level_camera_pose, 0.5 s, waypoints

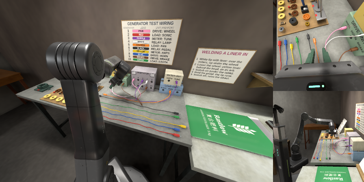R -201 395 642, -54 79 28, 47 0 88, 26. Base. Head -42 34. Camera 500, 0 57 82, 100 0 0
R450599411446579528547500588026 B500500500 E500500

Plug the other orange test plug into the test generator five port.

R435608413442579521533500594026
